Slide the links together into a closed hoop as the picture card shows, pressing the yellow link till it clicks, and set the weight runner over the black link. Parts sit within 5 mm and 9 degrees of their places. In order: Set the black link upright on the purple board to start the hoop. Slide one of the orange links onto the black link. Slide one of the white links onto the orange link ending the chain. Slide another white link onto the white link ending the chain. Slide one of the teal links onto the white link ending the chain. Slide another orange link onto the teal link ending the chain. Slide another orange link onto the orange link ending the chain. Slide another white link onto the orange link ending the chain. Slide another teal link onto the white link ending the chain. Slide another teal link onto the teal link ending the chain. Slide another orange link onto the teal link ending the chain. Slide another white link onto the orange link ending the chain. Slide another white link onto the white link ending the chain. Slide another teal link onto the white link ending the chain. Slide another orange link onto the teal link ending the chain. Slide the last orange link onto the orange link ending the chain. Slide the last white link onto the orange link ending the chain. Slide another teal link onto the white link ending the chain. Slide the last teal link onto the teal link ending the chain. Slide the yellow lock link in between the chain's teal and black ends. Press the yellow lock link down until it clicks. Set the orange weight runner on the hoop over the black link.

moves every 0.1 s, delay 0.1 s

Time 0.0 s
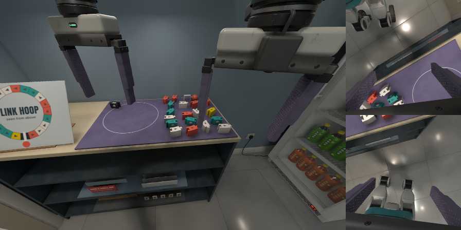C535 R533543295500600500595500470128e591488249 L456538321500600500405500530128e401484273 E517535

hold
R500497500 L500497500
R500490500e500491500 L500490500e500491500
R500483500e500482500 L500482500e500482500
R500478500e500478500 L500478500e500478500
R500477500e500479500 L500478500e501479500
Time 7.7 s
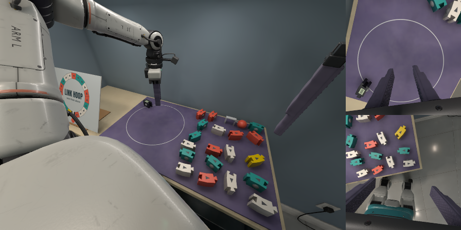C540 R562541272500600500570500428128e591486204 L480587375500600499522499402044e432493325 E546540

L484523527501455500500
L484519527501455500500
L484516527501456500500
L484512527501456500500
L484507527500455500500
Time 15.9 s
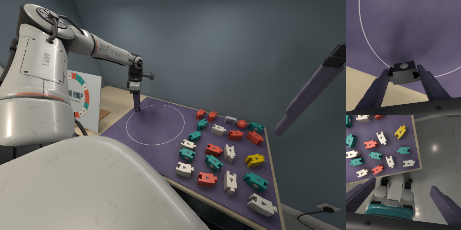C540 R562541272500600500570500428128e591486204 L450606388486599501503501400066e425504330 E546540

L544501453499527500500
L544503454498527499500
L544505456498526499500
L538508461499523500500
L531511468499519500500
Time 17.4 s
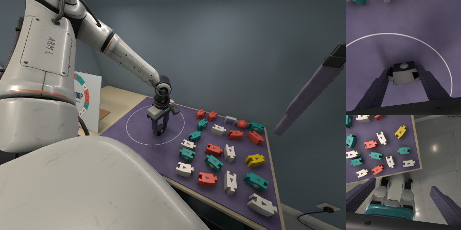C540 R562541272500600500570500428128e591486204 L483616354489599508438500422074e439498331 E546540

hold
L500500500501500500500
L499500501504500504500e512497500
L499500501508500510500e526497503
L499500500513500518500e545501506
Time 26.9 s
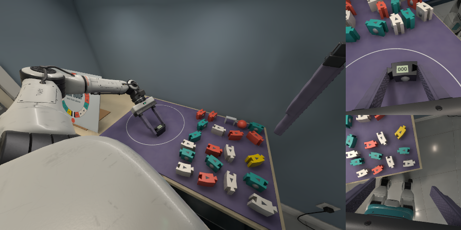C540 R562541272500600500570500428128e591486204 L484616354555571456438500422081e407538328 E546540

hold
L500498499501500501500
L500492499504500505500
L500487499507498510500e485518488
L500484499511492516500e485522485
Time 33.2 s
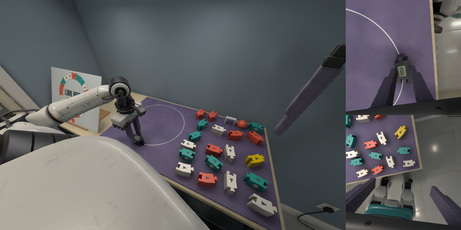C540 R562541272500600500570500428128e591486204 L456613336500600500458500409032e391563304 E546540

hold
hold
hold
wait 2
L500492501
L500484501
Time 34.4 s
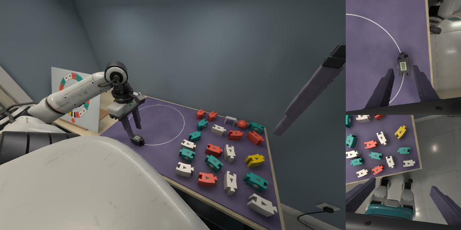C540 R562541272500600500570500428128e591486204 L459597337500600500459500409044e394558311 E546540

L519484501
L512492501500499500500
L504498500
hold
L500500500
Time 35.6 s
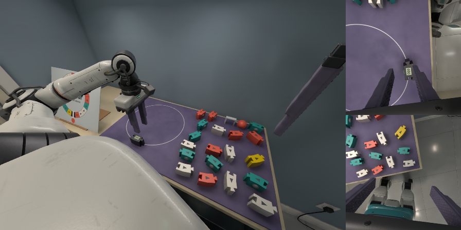C540 R562541272500600500570500428128e591486204 L466593336501600499461500408044e397551318 E546540

L506502499499500498500e503506502
L507503499498500498500e502505502
L508503498498499498500e504505503
L510502498498499498500e505505504
L511503497498500498500e504505504
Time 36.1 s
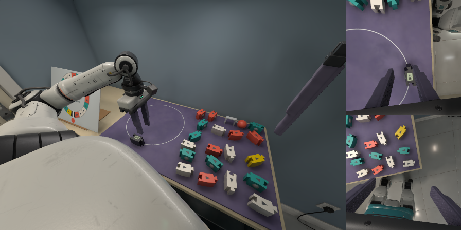C540 R562541272500600500570500428128e591486204 L470595336504600496462498408044e400554319 E546540

L511504497498500497500e505506503
L512503497498500497500e506506504
L513502497498500498500e507505506
L514502497498500498500e509505507
L515502497498500498500e509505507
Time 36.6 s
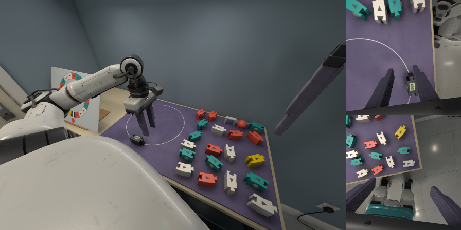C540 R562541272500600500570500428128e591486204 L477596334508599492462496408044e403556323 E546540

L515502497498500498500e509505507
L515502497498500498500e510504507
L516501497498500498500e509504507
L516501497498500498500e512502508
L516501497e510500508
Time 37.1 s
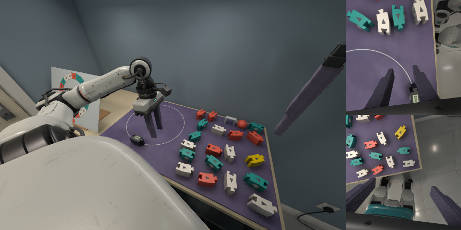C540 R562541272500600500570500428128e591486204 L485597332511599488462493408044e409557327 E546540

L515500497499501499500e512496509
L514499497e510497508
L513499498e509495507
L512499499500500500500e511492508
L512499500500500501500e511492509
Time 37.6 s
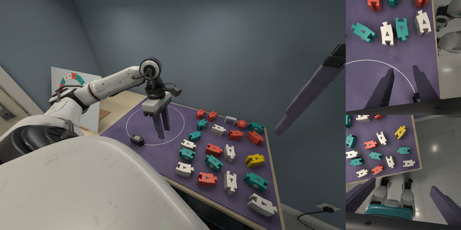C540 R562541272500600500570500428128e591486204 L493597331511598487461492408044e415555332 E546540

L511498500501500501500e510491508
L509498501501500501500e507491506
L507498502501500501500e506489505
L506498502502499501500e507488505
L506498503502499502500e505489505
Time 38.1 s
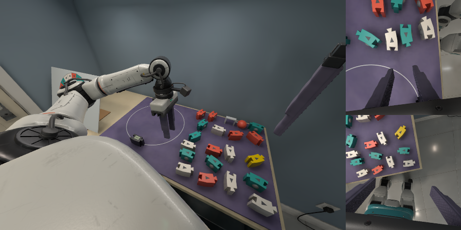C540 R562541272500600500570500428128e591486204 L498597332509599489461493408044e420550336 E546540

L504498504502499502500e507488505
L503498504502498502500e506488504
L502497505502498502500e504489503
L502497505502498502500e504488503
L501498505503498502500e501490502
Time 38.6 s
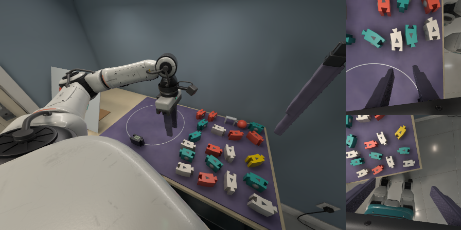C540 R562541272500600500570500428128e591486204 L500595334505600493464495407044e424543338 E546540

L500498506503498501500e501490501
L499498505502498501500e501491501
Re500501499 L499498505502498502500e502491501
L499498505502498502500e502491500
L499498505502498501500e500494500
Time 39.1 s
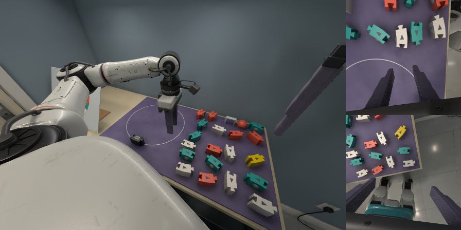C540 R562541272500600500570500428128e591486204 L500594337502600498468498405044e425538338 E546540

L499498504501498501500e501495500
L499499504501498501500e500495500
L500499503e501496500
L499499502e499496499
L499499501501500500500
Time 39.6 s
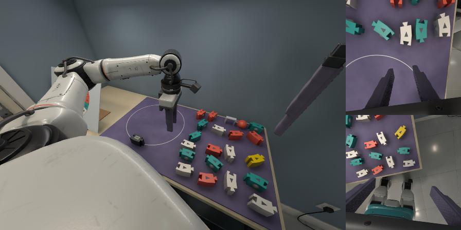C540 R562541272500600500570500428128e591486204 L499593339500600499471500404044e425535338 E546540

hold
hold
hold
L508513500500499500500
L518524501500498500500
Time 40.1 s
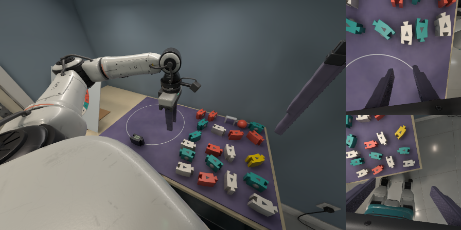C540 R562541272500600500570500428128e591486204 L500593339500600500471501404044e426535339 E546540

L531517502500497500500
L542505503500496500500
L552500503500495500500
L558500503500494500500
L560500503500494499500
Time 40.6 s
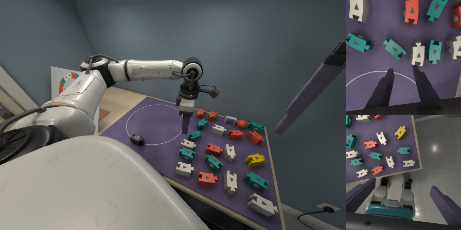C540 R562541272500600500570500428128e591486204 L522599340499600500479499402044e451536344 E546540

L561500503501494499500
L561500503501494499500
L561500504501494499500
L561499504501494499500
L560500504501495499500
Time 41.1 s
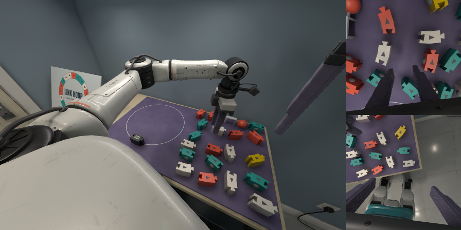C540 R562541272500600500570500428128e591486204 L555599342499600499491499400044e485535338 E546540

L551502503501495499500
L540504503501496499500
L527505503501498498500
L515505502501499498500
L507503502501499499500
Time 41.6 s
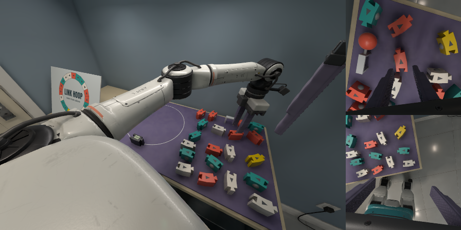C540 R562541272500600500570500428128e590486204 L578601343499600499498499400044e505536326 E546540

hold
hold
hold
L500509502
L500518502
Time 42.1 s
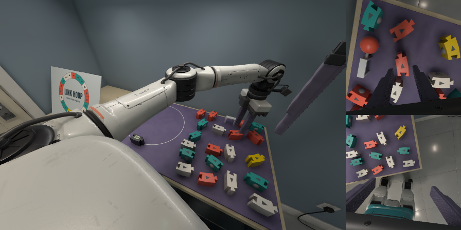C540 R562541272500600500570500428128e591486204 L579602343500600500498500400044e506537325 E546540

L500522501500501500500
L500521500
L500515500
L501507500500500500477
hold
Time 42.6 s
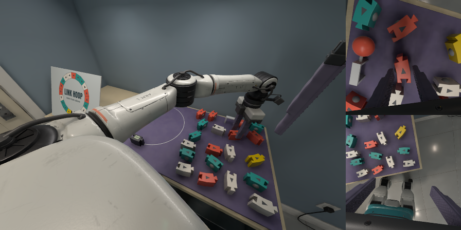C540 R562541272500600500570500428128e591486204 L579612344500600500498500400044e506542325 E546540

hold
L500500500
L500499500
L500492500
L500482500
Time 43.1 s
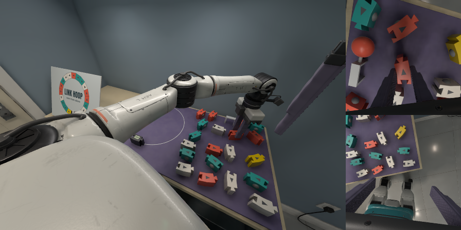C540 R562541272500600500570500428128e591486204 L579612344500600500497500400032e506541325 E546540

L500475500
L498472500
L491475501
L482480503
L469488505500501500500
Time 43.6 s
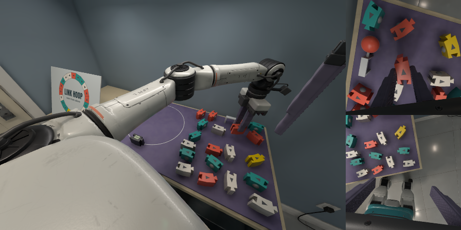C540 R562541272500600500570500428128e591486204 L576599344500600500497500400032e501535329 E546540

L457495507e452495529
L446499507499501500500e445496528
L439500506e440499524
L436501504499502501500
L436499501499502501500
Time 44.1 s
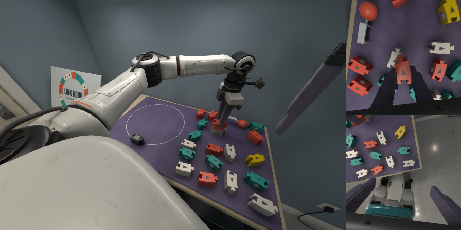C540 R562541272500600500570500428128e591486204 L549596348501600501495501400032e469533343 E546540

L435501498499502501500
L436501496
L436501493499501502500
L436500491499502502500
L437500488499502501500
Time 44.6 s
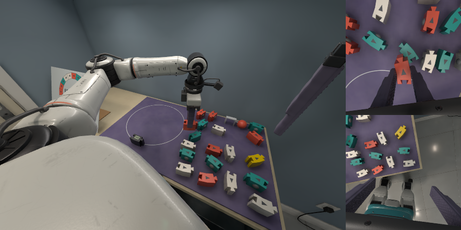C540 R562541272500600500570500428128e591486204 L513597345501600501492501400032e434536342 E546540

L438500485
L438500482499502501500
L440501481
L450503483499501501500
L461504485499501501500
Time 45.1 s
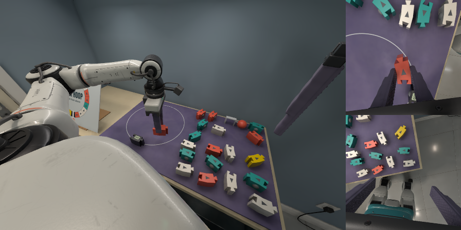C540 R562541272500600500570500428128e591486204 L480597336501600501489501401032e403539324 E546540

L474506490
L485507494
L493507497
L498507499
hold
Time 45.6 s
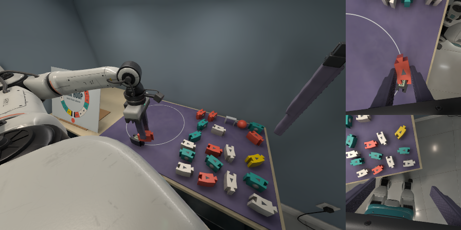C540 R562541272500600500570500428128e591486204 L469600332500600500488500401032e396539317 E546540

hold
hold
L501502501
L502504501
L501506501
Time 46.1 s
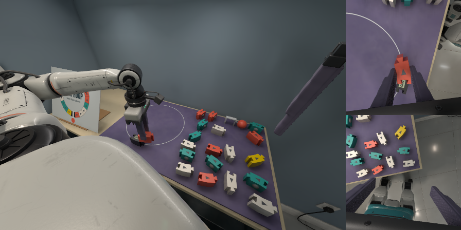C540 R562541272500600500570500428128e591486204 L470602332500600500488500401032e396539318 E546540

L500507501
L500511500
L500515500
L500517500
L500516500
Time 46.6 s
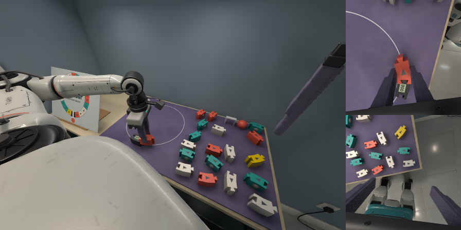C540 R562541272500600500570500428128e591486204 L470609332500600500488500401032e396539318 E546540

L500512500
L500508500500500500512
hold
L500501500
hold
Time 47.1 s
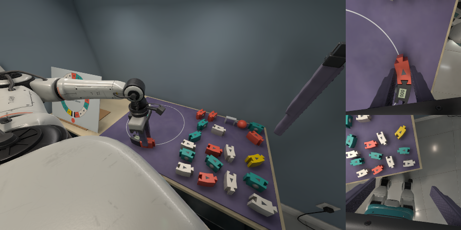C540 R562541272500600500570500428128e591486204 L470613332500600500488500401044e396539318 E546540

hold
hold
L500492500
L501484500
L507481501500501500500
L516481502500503500494
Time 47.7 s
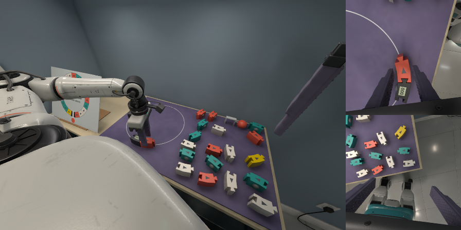C540 R562541272500600500570500428128e591486204 L470608332500600500488500401044e397539319 E546540

L528485504500505500500
L539491504500507500500
Re500500501 L548496502500509500500e546496535
L554499499500510500500
L556500494500511500500
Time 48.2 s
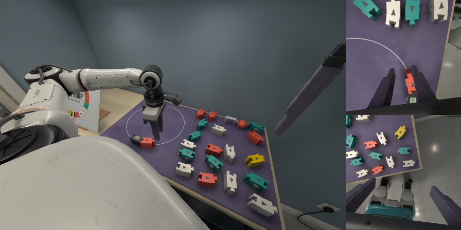C540 R562541272500600500570500428128e591486204 L491603334500600500475500403038e419538336 E546540

L553501489500511500500
L545503488500509499500
L535506489500507499500
L522507492500504499500
L513506495500502499500
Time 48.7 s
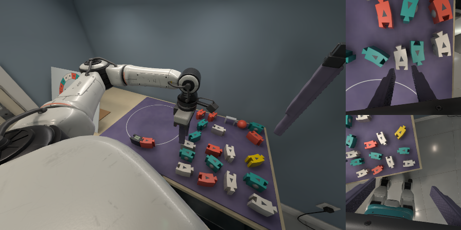C540 R562541272500600500570500428128e591486204 L515604328499600500459499409038e443538344 E546540

L506504498
L502501499500501499500
hold
hold
L491503505500499500500
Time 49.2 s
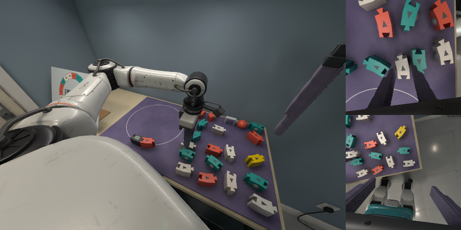C540 R562541272500600500570500428128e591486204 L518606327500600500458500409038e444538344 E546540

L484507509500498500500
L485509508500498500500
L489511505
L495511503
L499510501
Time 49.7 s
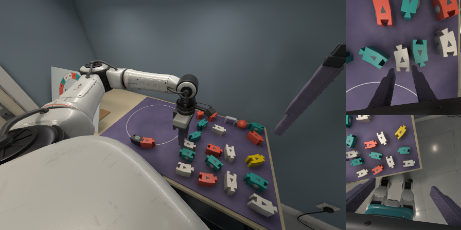C540 R562541272500600500570500428128e591486204 L511610331500600500460500409038e437540342 E546540

L505507497e506498502
L510504495
L512501494
L512500494
L509500496
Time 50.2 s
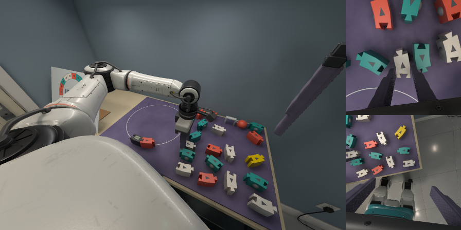C540 R562541272500600500570500428128e591486204 L515613329500600500460500409038e443540344 E546540

L505500498500500500483
hold
L501500500
hold
hold
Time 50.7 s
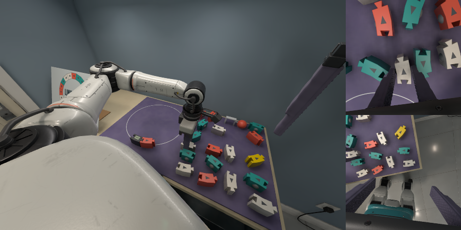C540 R562541272500600500570500428128e591486204 L518613328500600500460500408032e444540344 E546540

L500500500500500500500
L500499500
L500492500
L500483500
L500475500
L499472500500499500500
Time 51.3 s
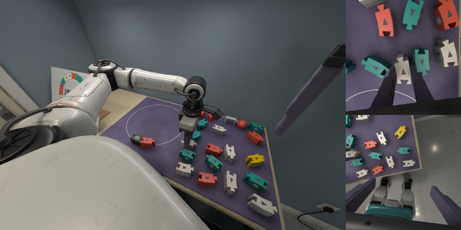C540 R562541272500600500570500428128e591486204 L518606328500600500460500408032e444538344 E546540

L493475502500496500500
L485480504500493500500
L474488507500487500500
L464495509500481500500
L454499509499476501500
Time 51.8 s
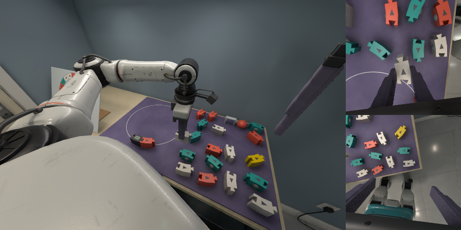C540 R562541272500600500570500428128e591486204 L506597331501600501479501402032e431536341 E546540

L449501507499474501500
L455502504500478501500
L465504501500483501500
L477507500500488501500
L486509500500493500500
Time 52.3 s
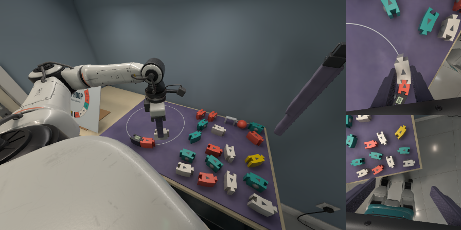C540 R562541272500600500570500428128e591486204 L485599333500600500517500401032e410538330 E546540

L494509500500497500500
L498507500
L500504500
hold
hold
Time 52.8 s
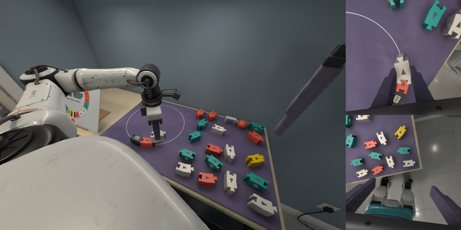C540 R562541272500600500570500428128e591486204 L483602333500600500520500402032e408539329 E546540

hold
L500500500501499500500
L500502500501498500500
L500504499
L500507499
L500511500
L500515500
